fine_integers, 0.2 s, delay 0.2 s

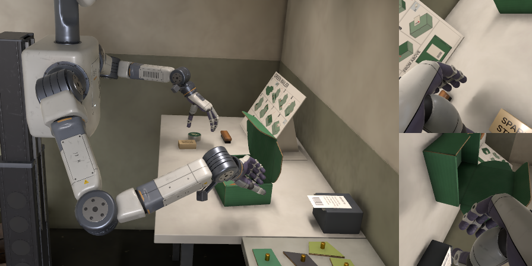R 623 -232 131, 81 11 -58, -13 99 0, 29, tips 15 25 124, 21 69 125, 4 69 125, -12 70 121, -28 72 109. L 495 389 91, 0 -1 -100, -93 37 -1, 89, tips 15 5 125, 21 -99 125, 4 -99 125, -13 -99 121, -28 -99 105. Base. Camera 348 -1442 745, 7 93 -35, 100 -6 5
62285,-23221,13134,-1481,21814,722,2937,1509,2470,12407,2123,6883,12520,408,6931,12506,-1227,6986,12135,-2760,7181,10912,49472,38905,9085,17563,-26043,111,8891,1532,525,12459,2101,-9854,12544,422,-9879,12548,-1251,-9918,12146,-2796,-9908,10516,0,0,0

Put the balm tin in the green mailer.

62298,-23231,13121,-1477,21820,704,2917,1506,2403,12333,2125,6851,12550,411,6927,12509,-1224,6991,12132,-2795,7255,10902,47503,46546,6792,17576,-26025,78,8894,1521,604,12447,2095,-9925,12530,429,-9949,12538,-1248,-9933,12144,-2799,-9888,10544,0,-9,-4
